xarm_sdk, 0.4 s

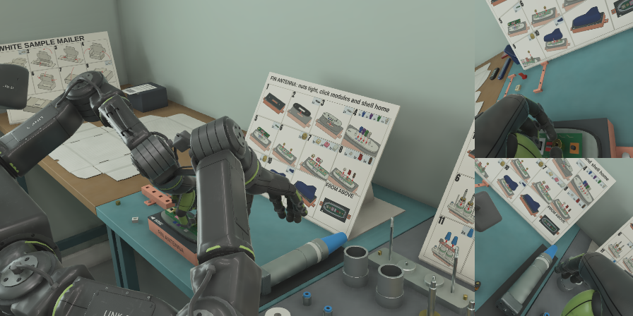R 409 -274 153, 1 1 -100, 98 18 1, 96, tips 15 -12 123, 21 106 124, 4 106 125, -13 107 122, -28 104 102. L 410 -35 57, -1 2 -100, -86 -52 0, 3, tips 18 -33 107, 19 -57 108, 6 -45 63, -10 -43 56, -22 -42 51. Base. Camera -94 -928 641, 53 75 -40, 80 -59 -6
right.set_servo_cartesian([409.4, -273.8, 152.9, 179.6, -0.4, 100.3])
right.set_gripper_position(850)
right.move_thumb(15.0, -12.1, 123.1)
right.move_index(21.1, 105.7, 124.2)
right.move_middle(3.9, 106.3, 125.3)
right.move_ring(-12.5, 106.7, 121.6)
right.move_little(-28.2, 104.4, 102.2)
left.set_servo_cartesian([409.7, -35.1, 57.4, -179.9, 1.0, -58.8])
left.set_gripper_position(24)
left.move_thumb(18.1, -33.4, 106.7)
left.move_index(19.4, -57.1, 108.5)
left.move_middle(6.5, -45.1, 62.5)
left.move_ring(-10.0, -43.3, 56.0)
left.move_little(-21.9, -41.9, 50.6)
base.move(0.0, 0.0, 0.0)

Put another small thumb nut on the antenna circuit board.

right.set_servo_cartesian([409.9, -274.0, 152.4, 179.7, -0.4, 100.2])
right.move_thumb(14.9, -12.0, 123.1)
left.set_servo_cartesian([411.3, -38.5, 56.3, -181.0, 0.7, -110.4])
left.set_gripper_position(0)
left.move_thumb(18.4, -41.3, 102.6)
left.move_index(20.5, -48.1, 103.5)
left.move_middle(6.5, -45.2, 62.4)
left.move_ring(-10.1, -43.5, 55.9)
left.move_little(-21.6, -41.9, 50.6)
base.move(0.1, -0.1, 0.0)
